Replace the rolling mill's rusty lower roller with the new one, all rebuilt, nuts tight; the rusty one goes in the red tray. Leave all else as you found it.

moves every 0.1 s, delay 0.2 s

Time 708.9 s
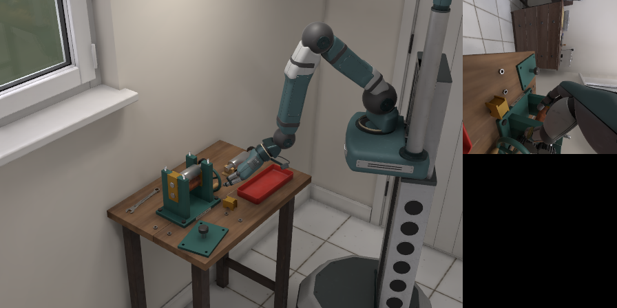C531 R497784680438569537449500414027t515518625i515576626m506544574e564662692

R474460493498502497500
R459471489497503496500
R449484487497503495500
R447493485497503495500
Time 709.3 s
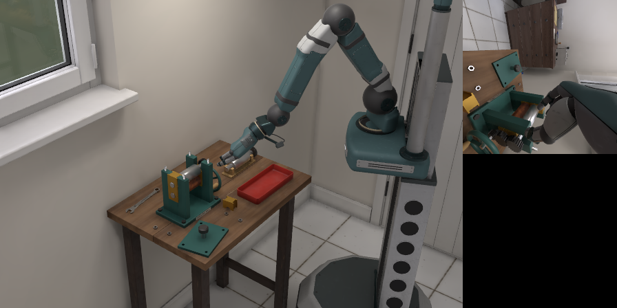C531 R489764677441571537447500415027t515518625i515576626m506544574e579649696

R447496484496504495500
R447497484496504495500
R449502485496504496500
R454509486497503497500
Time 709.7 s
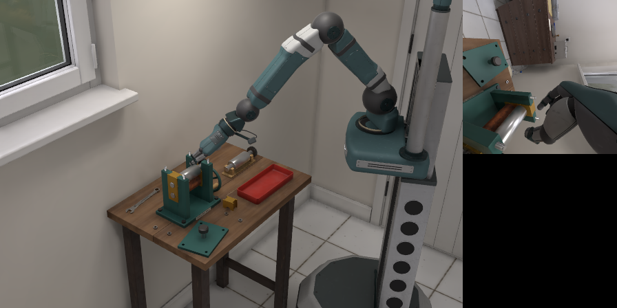C531 R467760671449578536442500418027t515518625i515576626m506544574e571655694

R471520490498502498500
R489528495
R499525498
R500518499
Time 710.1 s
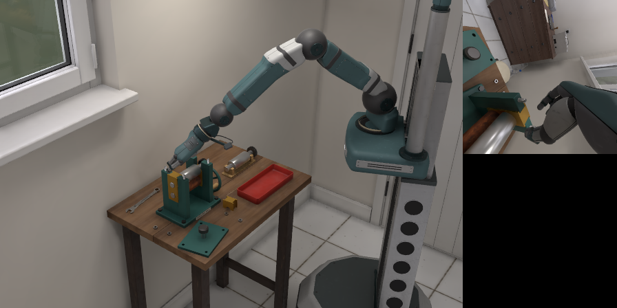C531 R451766666455582535439501421027t515518625i515576626m506544574e559667691

R500510499
hold
R501500500
Rt501501500
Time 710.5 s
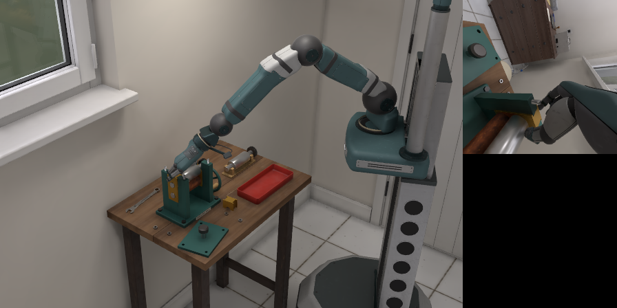C531 R451773666454582535439500421027t514518625i515576626m506544574e556672690

Rt501506500i500494500
hold
Ri500493500
Rt500505500i500493500
Rt500505500i500493500
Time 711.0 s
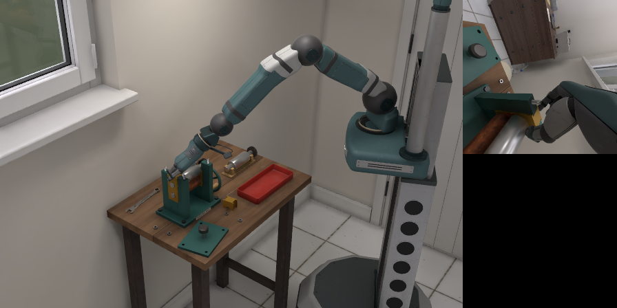C531 R451773666454582535439500421022t515521625i515572626m506544574e556672690

Rt500505500i500493500
Rt500505500i500499500
Rt501506499i501492498
Rt502517495i503481494m500500498
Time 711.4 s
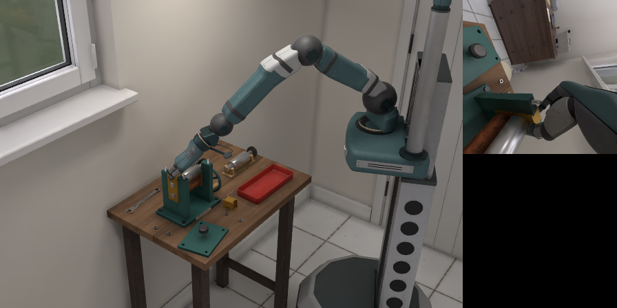C531 R451773666454582535439500421014t514526625i515566626m506544574e556672690

Rt503527490i505471488m500500497
Rt504529488i506469486m500500497
Rt503530488i505468486m500500497
Rt503530489m500500497
Rt503523493i504475491m500500497
Rt502519494i502480493m500500497
Rt502522493i503477491m500500497
Rt502515496i503483495m500500497
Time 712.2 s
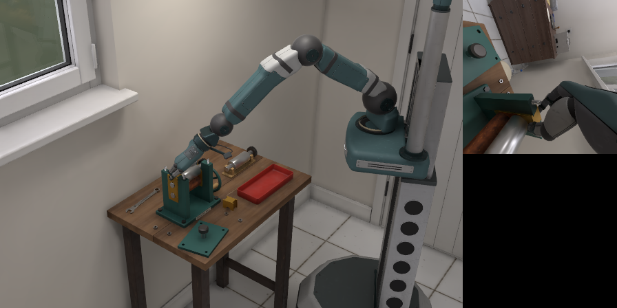C531 R451773666454582535439500421012t515527624i516564626m506544568e556672690

Ri503484495m500500497
Rm500500497
R500499501m500501498
R500494500
R501488500
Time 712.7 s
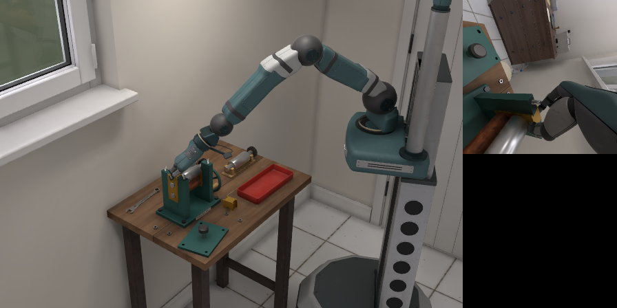C531 R451773666454582535439500421012t515527624i516564626m506544564e556672690

R501479500t501518495i502481494
R501473500t502521494i503478492
R503466500t502524493i504475491
R509464500t502527491i505473489
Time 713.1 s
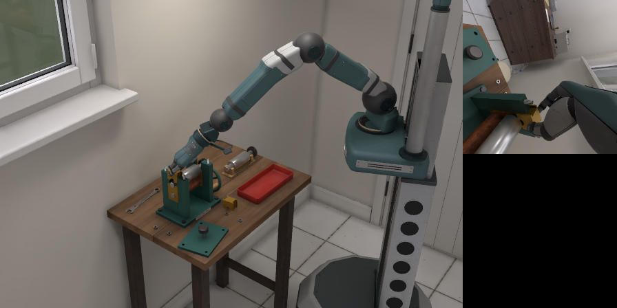C531 R451767666454582535439500421013t515527624i515564626m506545563e558670690

R525475499500499500500t503529489i505470487
R541489498500498500500t503531488i505469486
R549499498500497500500
R550505498500497499500
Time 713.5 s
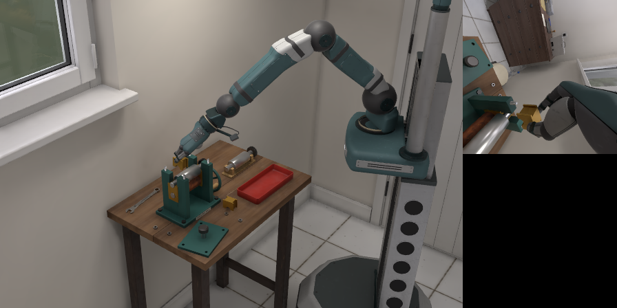C531 R458755665453582534440500420012t516527624i515564626m507545563e565661692

R546515498500497499500
R540526498500497500500
R527538498
R515546499500499499500
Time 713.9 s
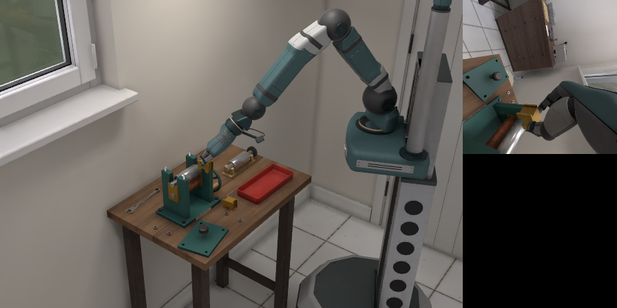C531 R479760664452581532444499417012t516527624i515564626m507545563e576652693

R506550500
R502550500
R501550500
R500548500
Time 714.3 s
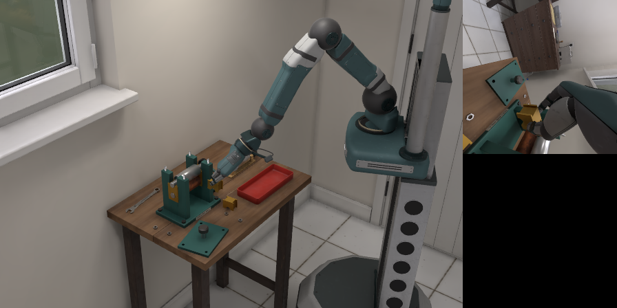C531 R485780664452582532445500417012t516528624i515564626m507545563e569658689

R500543500
R501535500t502530488i506469486
R501525500
R501516499
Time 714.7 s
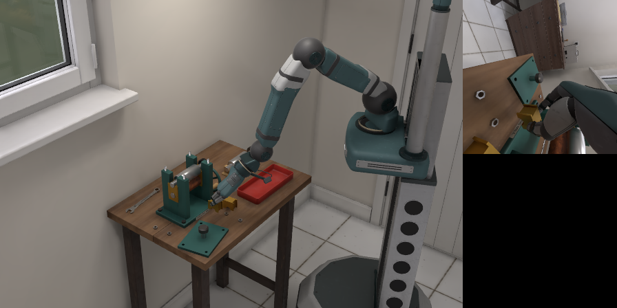C531 R484800664452582532445500417012t516528624i515564626m507545563e557672685

R501511500
R501509500
R500505500
hold
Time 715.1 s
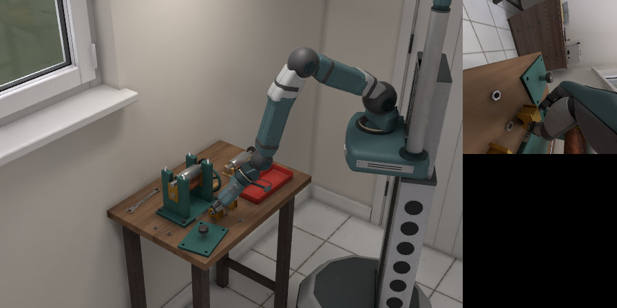C531 R485807664452582532445500417012t516528624i515564626m507545563e553679684

hold
R500502500t501516496i503483495
Rt501500500i500499500
Rt500498500i500502500
Rt500496500i500504500
Rt500491499i500511499m500500502
Rt500489500i500512499m500501504
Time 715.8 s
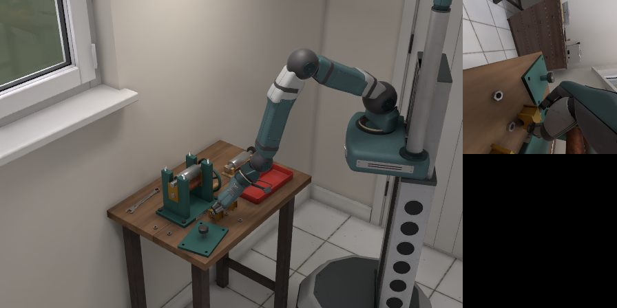C531 R485808664452582532445500417015t515526624i515566626m507545563e552680683

Rt500495500i500507499m500498508
Rm500498508
Ri500499500m500499506
Rt500501500m500500503
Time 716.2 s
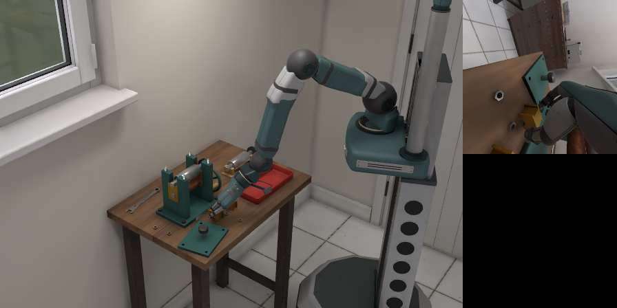C531 R485808664452582532445500417030t515516624i515577625m507545567e552681683

Rm500500502
hold
Rt500501500
R500493500
R500481500
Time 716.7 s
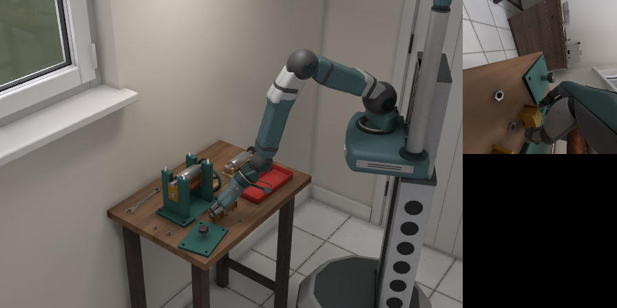C531 R485808664452582532445500417027t515518624i515576625m506543574e552681683

R500468500
R500456500
R500449501
R500446501
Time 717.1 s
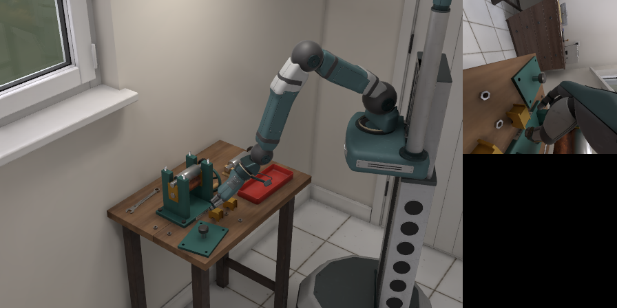C531 R485798664452582532445500416026t515518624i515576625m506543574e556674685

R500446501
R500448501
R499455500
R500466501
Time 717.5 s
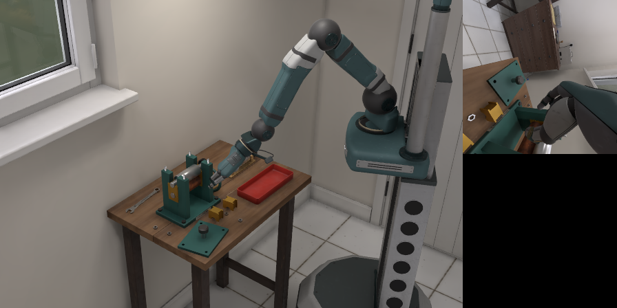C531 R485775664452582532445500416026t515518624i515576625m506543574e568659689

R500479501
R499491501
hold
hold
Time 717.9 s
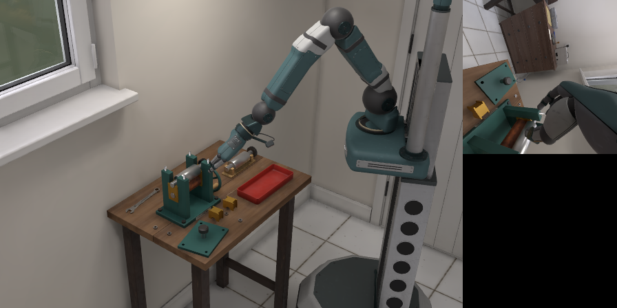C531 R485762664452582532445500417026t515518624i515576625m506543574e578651692

hold
Rt500499501i500501501m500500501
Rt500493502i501509502m499501512
Rt500482501i504518501m498510531
Rt500475499i507525499m499538547
Rt500477497i506517498m501560538
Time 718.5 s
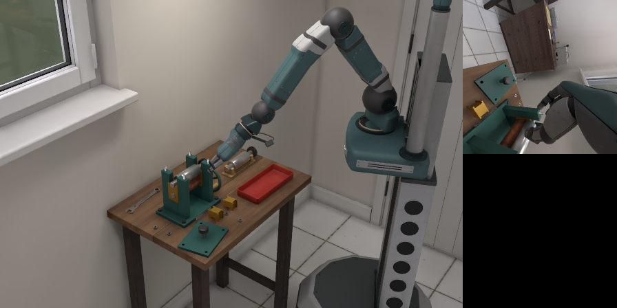C531 R485762664452582532445500417029t515516625i515579626m506543577e578651692

Ri505512498m502545520
Rm502527502
Rm500512499
Rm500508499
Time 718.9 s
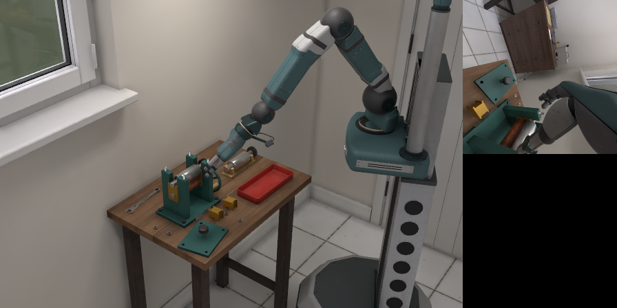C531 R485762664452582532445500417092t515490624i522601626m506594626e578651692

hold
hold
R498500501498502498500t500513501i500492500m500491500
R496499503496506495500t500516501i500489500m500488500
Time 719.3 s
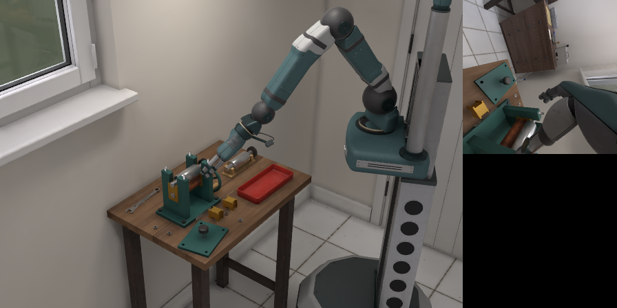C531 R485762664452582532445500417096t515488623i523604625m506606625e578651692

R493499505494509493500t500515501i500489500m500488500
R491499506493511492500t500512500i501490500m500488500
R490499506492513491500t500506500i500490500m500488500
R490498506492513491500t500505500i500496500m500495500
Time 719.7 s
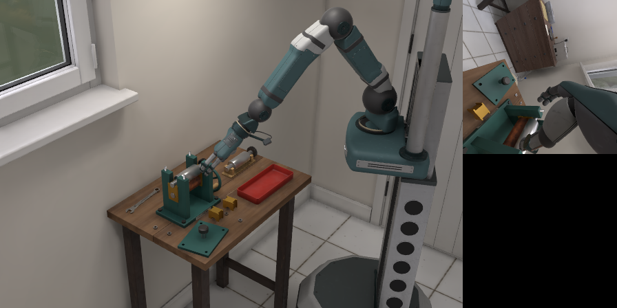C531 R483762665460586531438499421076t515503624i523593625m506595625e577651693

R490498507492513491500i500496500m500495500
R491499507492514491500t500507500m500498500
R490499507492514491500t500501500
R490499507493514492500t501507500i500496500m500496500
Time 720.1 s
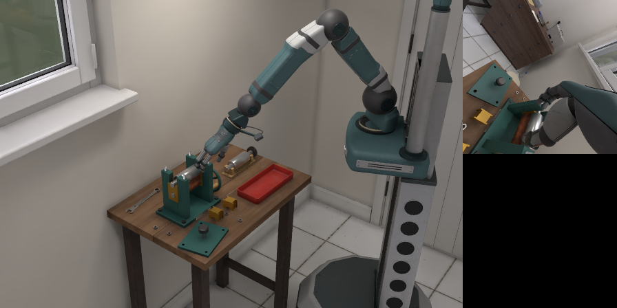C531 R480762668478594526424500435061t515510624i524585626m506585625e574653694

R490500507493514492500t500498500i500499500m500499500
R491500507493514492500
R491499507493515492500i500502500
R491499508494515492500i500501500
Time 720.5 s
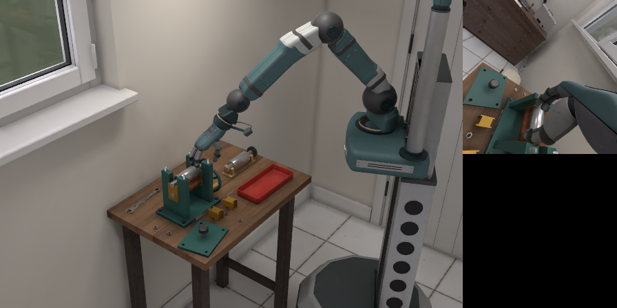C531 R476762670495598518412505452052t515515624i524581626m506582625e571655695

R490499508494515492500
R490500507494515492500
R491500508495515493500
R491500508495515493500
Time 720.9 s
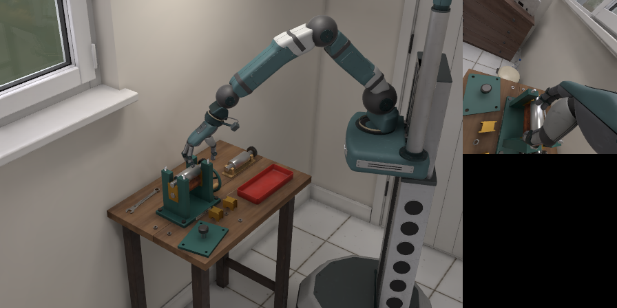C531 R473762673511599508405513472056t515511624i524583626m506583625e566659696

R491500508495515493500
R491500507495516492500
R491500508495516493500
R492500508496516493500
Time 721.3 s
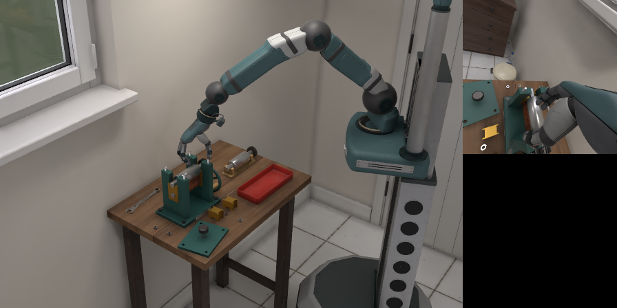C531 R469762675522597496403522493056t515511624i524583626m506583625e562663697

R492500508496516493500
R491500507496516493500
R492501508497516493500
R492500508497516493500
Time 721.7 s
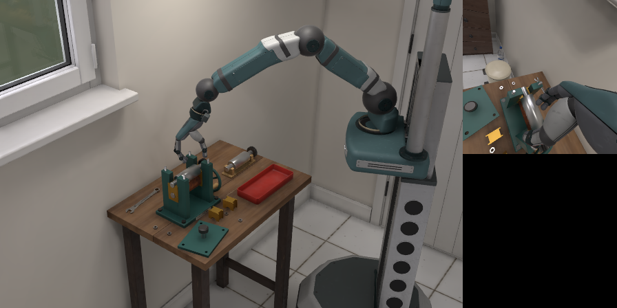C531 R466761678531594483407533515056t515511624i524583626m506583625e557668698

R492500508497516493500
R492501507498516493500
R492504507498516493500
R492509507498516494500
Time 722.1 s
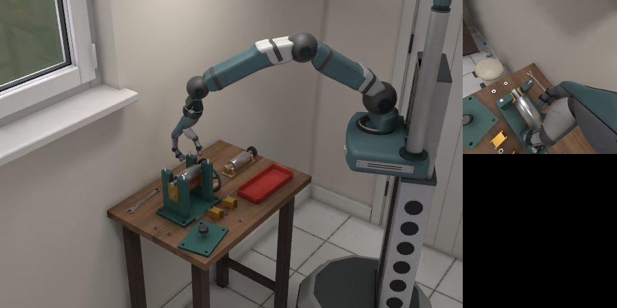C531 R462761681535589470417544535056t515511624i524583626m506583625e553674700

R494523506499512496500
R497535503499507497500
R500535499
R503529496
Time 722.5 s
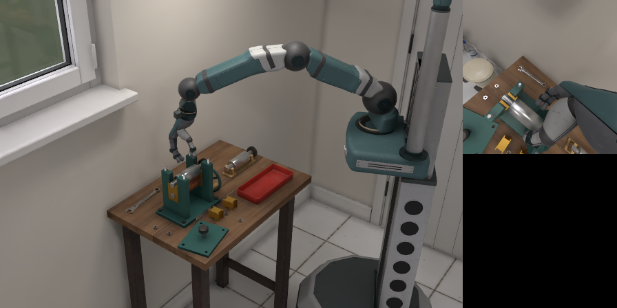C531 R459766683535585460431552551056t515511624i524583626m506583625e548682701

R506521494
R505514494500499500500
R503508496
hold
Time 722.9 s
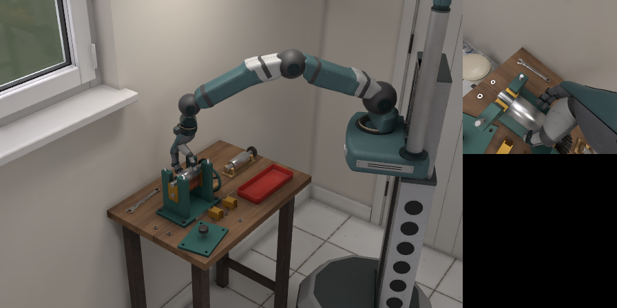C531 R460779681535584459433553552056t515511624i524583626m506583625e545687700

hold
hold
Rt500505500i500495500m500495500
hold
Rt500505500i500495500m500495500
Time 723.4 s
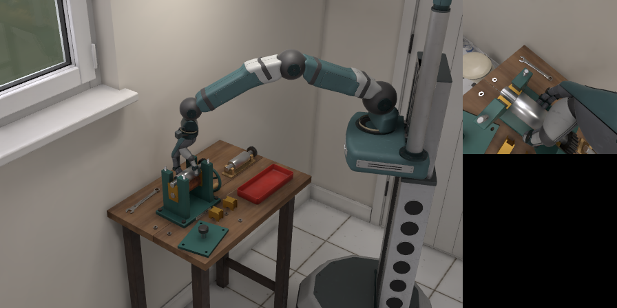C531 R461781680536584459433553552056t515511624i524583626m506583625e545688699

Rt500504500i500495500m500495500
Rt500504500i500494500m500495500
Rt500504500i500494500m500495500
Rt500504500i500494500m500495500
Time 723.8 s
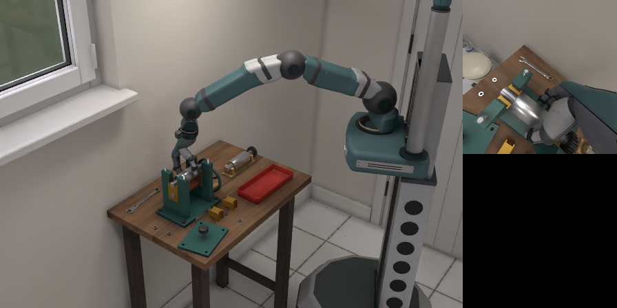C531 R461781680536584459433553552045t515516624i524577626m506577625e545688699

Rt500504500i500499500m500495500
Rt500501500i500498500m500499500
R501500500t501512498i499493498m500495498
Rt502523494i499487497m500490496
Rt503530491i498483496m500486495
Rt502529491i498484496
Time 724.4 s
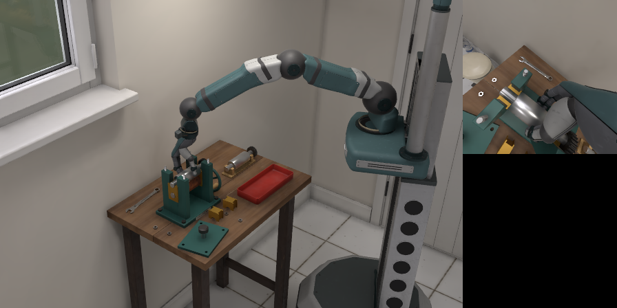C531 R461781681536584459433553552036t515520625i524572626m506572625e545687699

Rt502530491i498483496m499485496
hold
Ri498483495
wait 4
R501499500
hold
hold
R501494499
R501488499
R501478500
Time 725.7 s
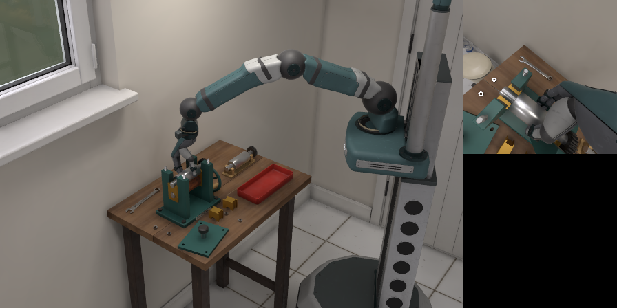C531 R461781681536584459433553552034t515521624i524571626m506571625e545687699

R500467500
R499459501t504528491i498481495m499483493
R499453503500500501500
R503455512500499502500
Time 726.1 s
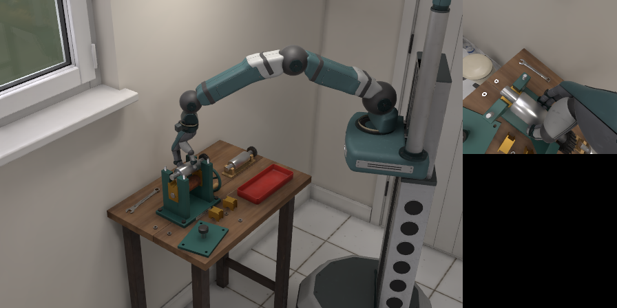C531 R461773680536584459433554552034t514523624i524572626m506572626e547684699

R508462523500498504500
R512478535501498505500
R514491543501498506500
R516498546502498507500
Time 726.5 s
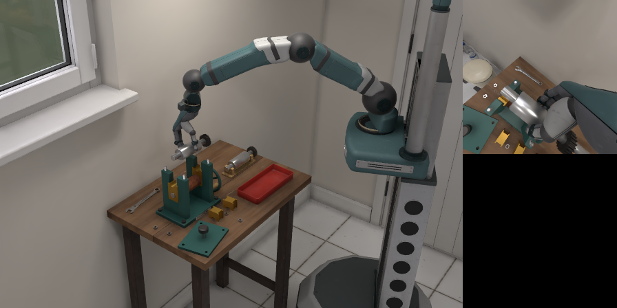C531 R463757687533586460430550551034t515522624i524572626m506572626e552674702

R517498547502497507500
R517498547503498507500
R516498547504498507500
R516498547504498507500
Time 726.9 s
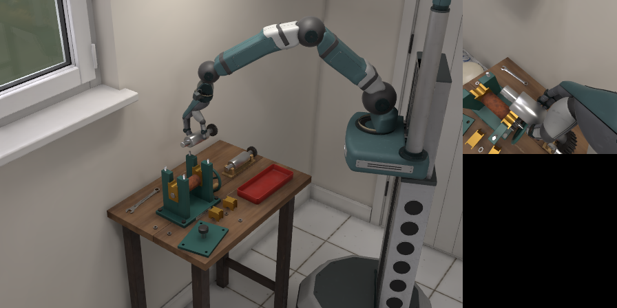C531 R469758707525590464424541550034t515522624i524572626m506572626e560664710

R516497547505499507500
R517497548505499506500
R517497547506499506500
R516498547506499506500
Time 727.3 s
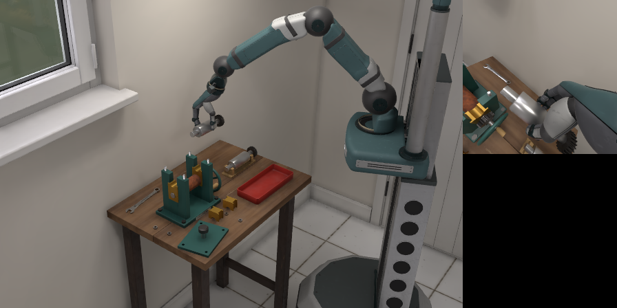C531 R475759726516594470419530550034t515522624i524572626m506572626e567657717

R516499546506499506500
R516503546507499505500
R516509543507499504500
R513521535506500504500
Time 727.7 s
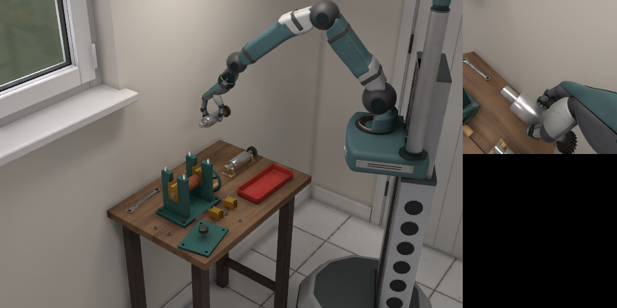C531 R482760746508597479416518551034t515522624i524572626m506572626e573654723

R509533525504500503500
R505541515
R503544507501500501500
R502544502
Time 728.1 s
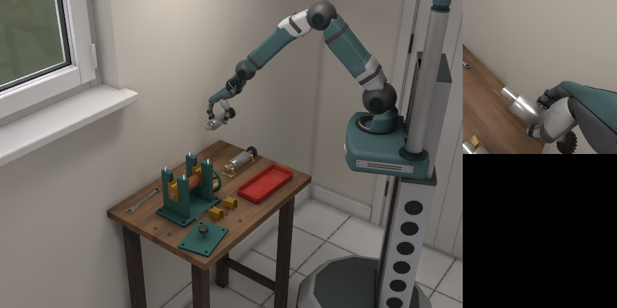C531 R486773760504599486415510552034t515522624i524571626m506571626e571657729

R502544500
R500543500500500500500
R500539500
R501529500
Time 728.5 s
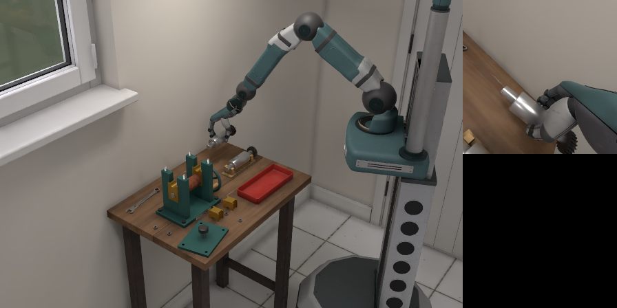C531 R486794761503599487415510552035t515522624i524571626m506571626e562668734

R501518500
R501510500
R500506500
R501505500
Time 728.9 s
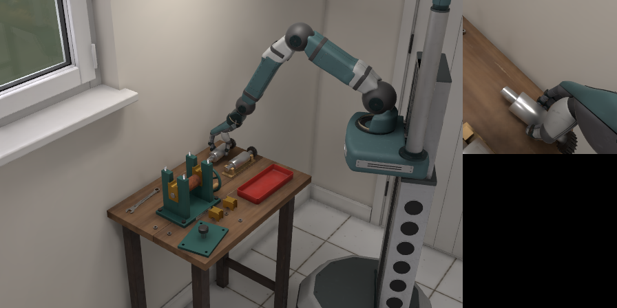C531 R486807761503599487415510552035t515522624i524571626m506571626e555678737

R501504500
R501501500
hold
hold
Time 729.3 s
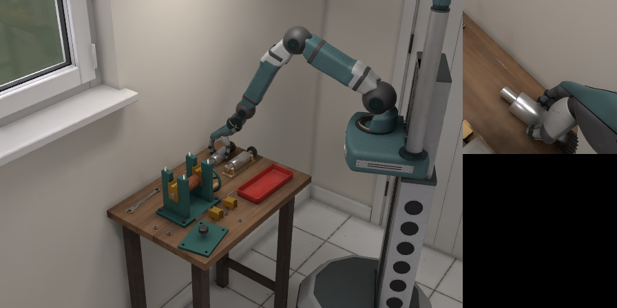C531 R486811761503599487415510552034t515522624i524571626m506571625e554681738

R500496500
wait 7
R501499500t502521494i498488497m500489496
Rt501506499i499496499m500497499
Rt500499500i500501500m500501500
Rt500497500i500504500m500504500
Rt500495500i500505500m500505500
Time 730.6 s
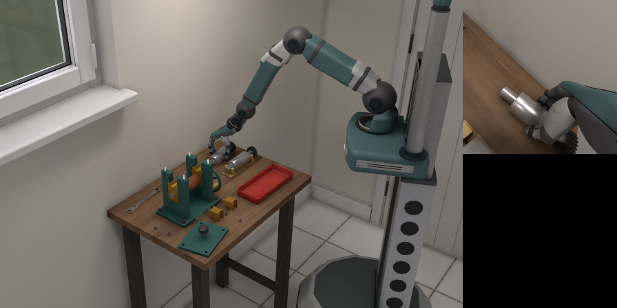C531 R486811761503599487415509552036t515520624i524571626m506571625e554681738

Rt500490500i500512500m500512500
Ri500509500m500508500
Rt500496500i500505500
hold
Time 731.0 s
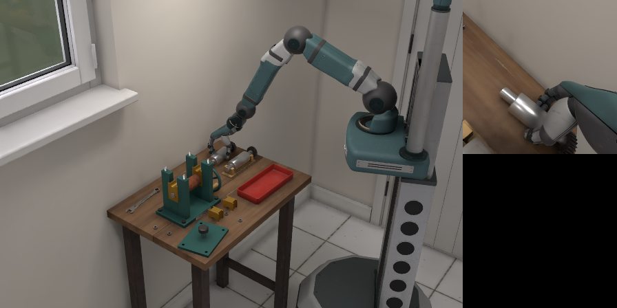C531 R486811761503599487415509552053t515513625i524580626m506580626e554681738

hold
Rt500501500
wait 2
R500498500t500501500m500499500
R500489501t500505500i500496500m500495500
R500478502
R500465502t500505500i500496500m500495500
